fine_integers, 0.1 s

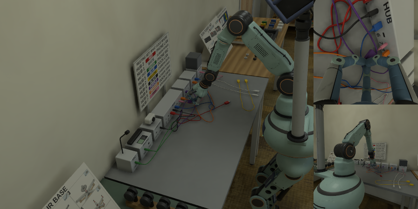R 529 -81 874, 49 -5 -87, 47 -82 31, 0, tips 0 -7 133, 6 4 130, -7 7 134. Base. Camera -65 1486 1977, 40 -73 -55, -90 -42 -9
52924,-8140,87417,27408,8289,6873,0,0,-745,13347,555,378,13024,-663,718,13402,0,0,0

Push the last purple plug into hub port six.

54366,-7922,86412,27704,7340,7548,716,0,866,12030,-1002,-566,11606,1337,-782,11402,-3,0,1
